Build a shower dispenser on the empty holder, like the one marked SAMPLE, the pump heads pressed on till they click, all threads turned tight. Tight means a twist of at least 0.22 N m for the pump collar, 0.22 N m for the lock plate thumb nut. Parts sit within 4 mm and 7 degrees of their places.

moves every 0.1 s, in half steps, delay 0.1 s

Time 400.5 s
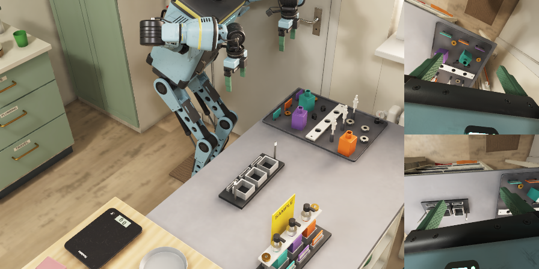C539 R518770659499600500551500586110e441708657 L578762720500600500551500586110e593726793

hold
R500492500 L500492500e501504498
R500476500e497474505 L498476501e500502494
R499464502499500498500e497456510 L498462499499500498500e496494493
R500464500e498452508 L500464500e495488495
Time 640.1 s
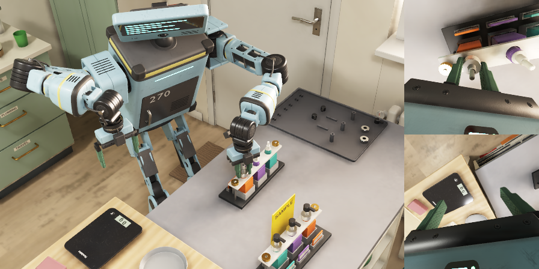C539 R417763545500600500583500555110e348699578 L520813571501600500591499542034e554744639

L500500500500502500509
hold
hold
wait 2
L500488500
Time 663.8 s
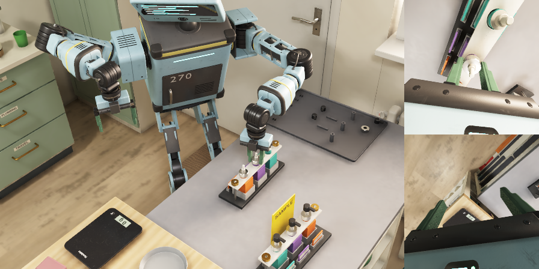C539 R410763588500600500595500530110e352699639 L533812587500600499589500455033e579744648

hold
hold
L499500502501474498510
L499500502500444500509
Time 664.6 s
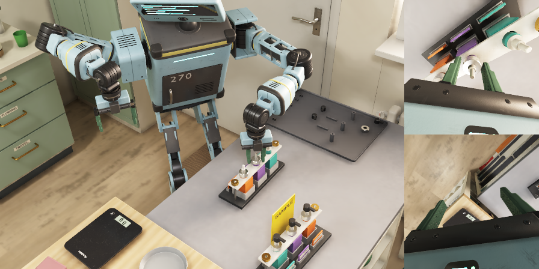C539 R410763588500600500595500530110e352699639 L533812587501600499598499519042e579745648

L500498500499386502500
L500498500500386500500
L500500500500388500500
L500500500499388502500
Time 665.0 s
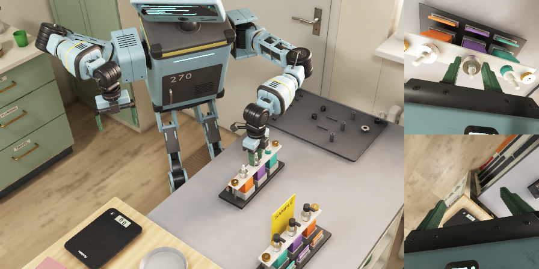C539 R410763588500600500595500530110e352699639 L533812587501600500540500591042e579743648

L500500500499388502500e500494500
L500500500500388500500
L500500500500386500500
L500502500500386500500
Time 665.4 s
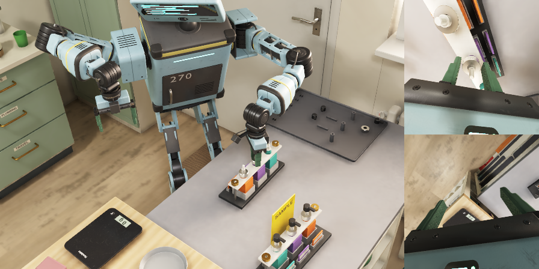C539 R410763588500600500595500530110e352699639 L533812587501600500458501591042e579743648

L500500500500388500500
L500500500500388500500e501492502
L500500500499388502500
L500500500499388502500
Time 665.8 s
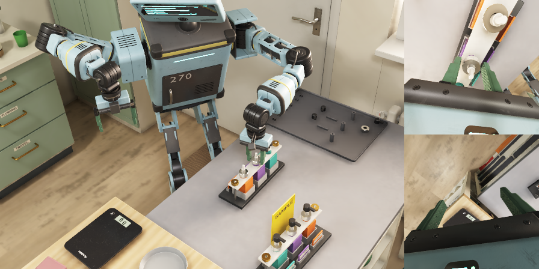C539 R410763588500600500595500530110e352699639 L533812587500600500404500528042e578742648

L500498500500386500500
L500500500500386500500e498490499
L500500500500388500500
L500500500500388500500
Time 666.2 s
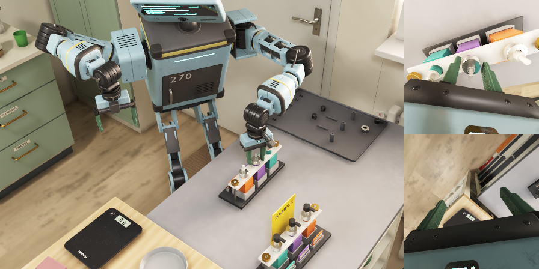C539 R410763588500600500595500530110e352699639 L533812587500600499416500446042e578741648

L500500500500388500500
L500500500500390500500
L500500500500408500500
L500500500500436500460
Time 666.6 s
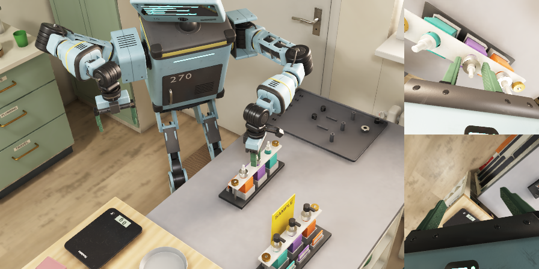C539 R410763588500600500595500530110e352699639 L533812587501600499472500404042e578740648

L500500500500488500460
L500500500500540500460e500496500
L500500500500580500500
L500500500500604500500
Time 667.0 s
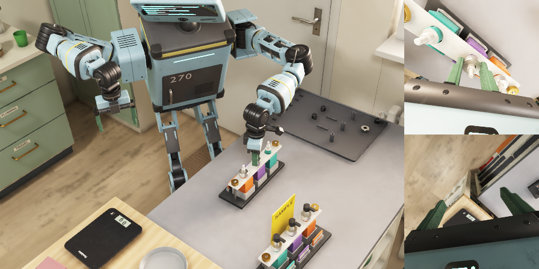C539 R410763588500600500595500530110e352699639 L533812587501600499459500409033e578740648

L500500500500612500500
L500500500500612500500
L500500500500612500500e500502500
L500502500501614498500
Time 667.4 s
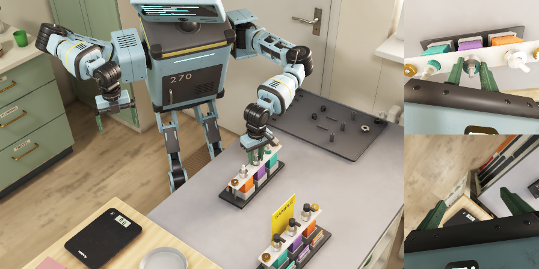C539 R410763588500600500595500530110e352699639 L533812588500600499405500470033e579741648

L498502499501614498500
L498500499501612498500
L498500499501612498500
L498500499501614498500e498498499
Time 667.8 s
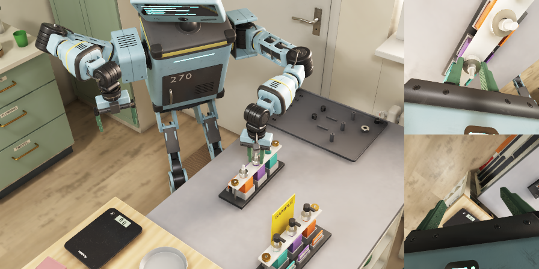C539 R410763588500600500595500530110e352699639 L533812588500600500414500552033e579743648

L498500499498614499500
L498502499498612499500
L498500499499612498500
L498500499499614498500
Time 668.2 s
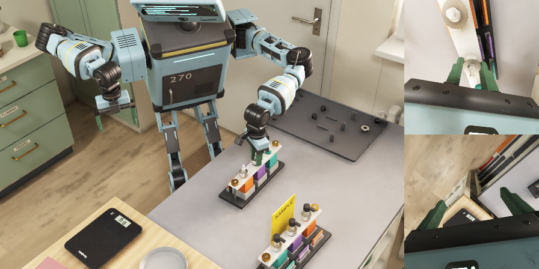C539 R410763588500600500595500530110e352699639 L533812587500600500482500598033e579743648

L498500499498614499500
L498500499500614500500e500498500
L498500499498614499500
L498500501498612499500
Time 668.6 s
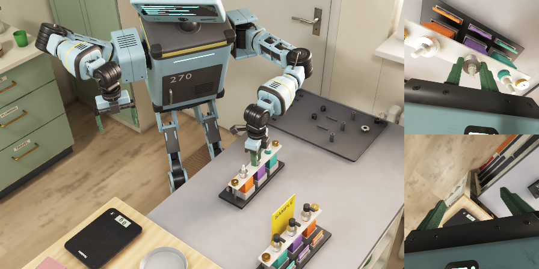C539 R410763588500600500595500530110e352699639 L533812587501600500563500578033e579744648

L498500501500612500500
L498500501500612500500
L498500501500614500500e500498500
L498500501500610500500
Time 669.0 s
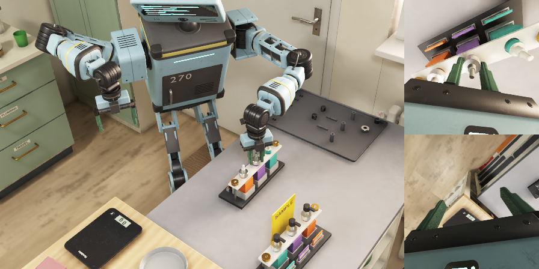C539 R410763588500600500595500530110e352699639 L533812587501600499599499515033e579745648

L498500501500592500500
L499500502500568500500
L499500502500538500500
hold
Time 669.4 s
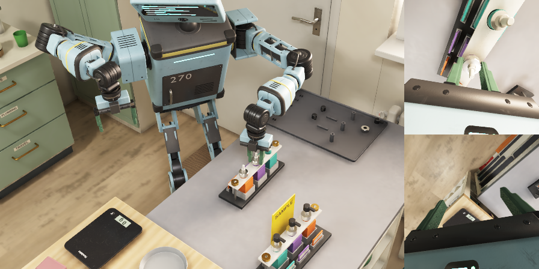C539 R410763588500600500595500530110e352699639 L533812587500600499589499454033e579745648

hold
hold
L499500502500474500510
L499500502500444500509
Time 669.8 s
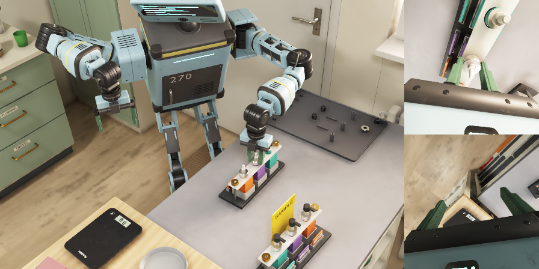C539 R410763588500600500595500530110e352699639 L533812587500600499591499459034e579745648

L499500502500416500500
L500500500500396500500e498494499
L500500500500388500500
L501500498499388502500
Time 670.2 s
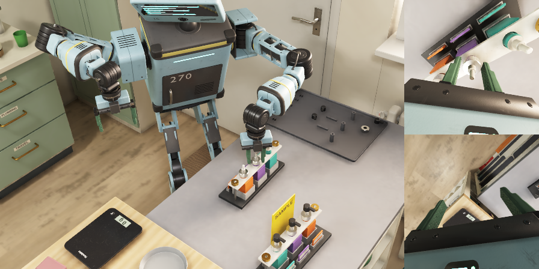C539 R410763588500600500595500530110e352699639 L533812587501600499595499530042e579744648

L500502500499388502500
L500500500500386500500e500494500
L500500500500386500500
L500500500500388500500
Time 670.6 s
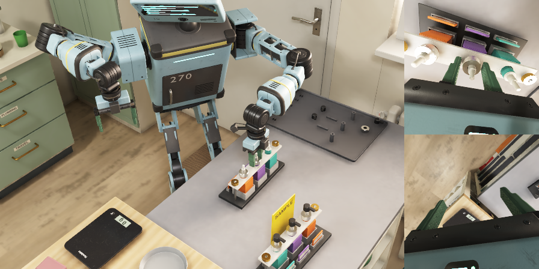C539 R410763588500600500595500530110e352699639 L533812587501600500550500587042e579744648

L500498500500388500500
L500500500499388502500e500494500
L500500500499388502500
L502500501500386500500
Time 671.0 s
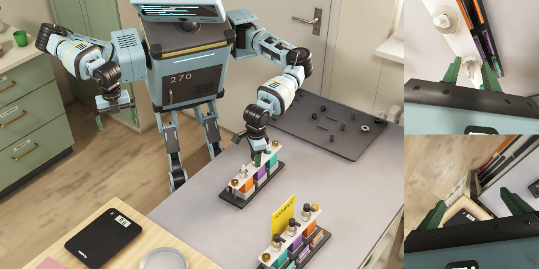C539 R410763588500600500595500530110e352699639 L533812587500600499458501591042e579743648

L500500500500386500500
L500500500500388500500
L500500500500388500500e498492499
L500500500500388500500
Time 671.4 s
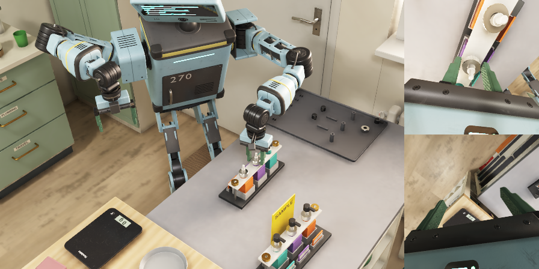C539 R410763588500600500595500530110e352699639 L533812587501600500404501528042e578742648

L500500500500388500500
L500500500500386500500
L500500500500386500500
L500500500498388499500e498488499
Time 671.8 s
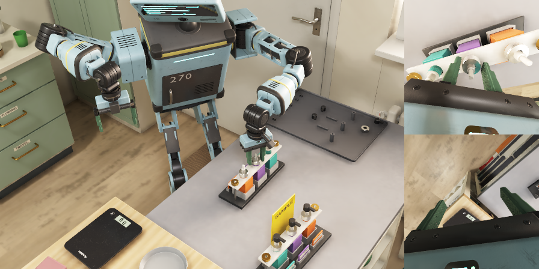C539 R410763588500600500595500530110e352699639 L533812587501600500416500446042e578742648

L500500500498388499500
L500498500499392502500
L500502500499408502500
L500502500500436500460
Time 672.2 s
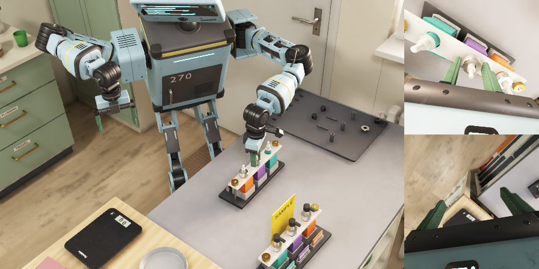C539 R410763588500600500595500530110e352699639 L533812587500600499471499404042e578740648

L500500500500490500460
L500500500500542500460
L500500500500582500490
L500500500500606500490
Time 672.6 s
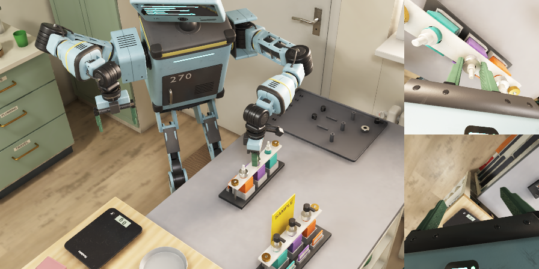C539 R410763588500600500595500530110e352699639 L533812587500600499458499409033e578741648

L500500500501614498490e500502500
L500500500501616498500
L501500498501616498500
L501500498501616498500
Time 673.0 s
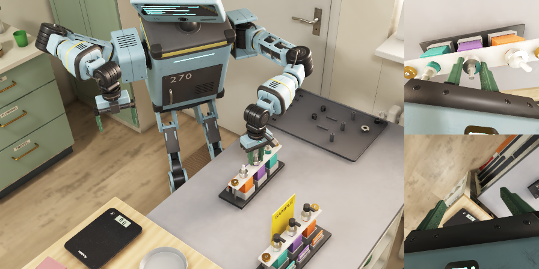C539 R410763588500600500595500530110e352699639 L533812588500600499404500474033e579742648

L501500498501616498500e498498499
L499500498501616498500
L499500498499616498500
L499500498498616499500
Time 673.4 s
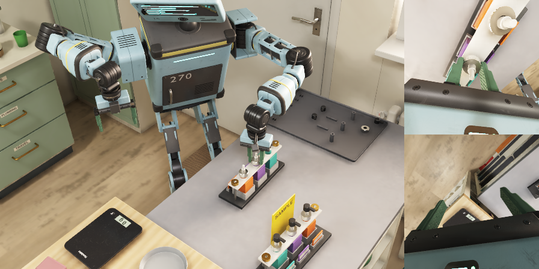C539 R410763588500600500595500530110e352699639 L533813588500600500418500557033e579743648

L498500499498616499500
L498500499498616499500
L498500499498616499500e500494500
L496500499498616499500
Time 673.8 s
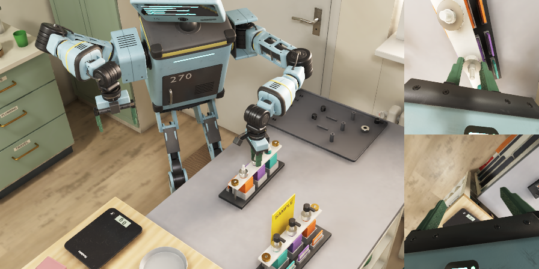C539 R410763588500600500595500530110e352699639 L534813587500600500480500598033e579744648

L496500499498616499500
L498500499498618499500
L498500501498618499500
L499500502500614500500
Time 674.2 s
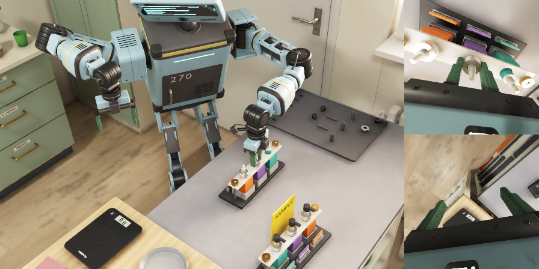C539 R410763588500600500595500530110e352699639 L533813587501600499570500571033e579744648

L498500499502596501500
L500500500500574500500
L498500499500542500500
hold
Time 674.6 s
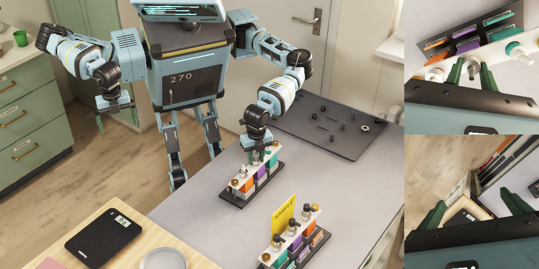C539 R410763588500600500595500530110e352699639 L533813587501600499597500526034e579745648

L498500499500504500500
hold
L498500499500502500510
L498500499500502500509
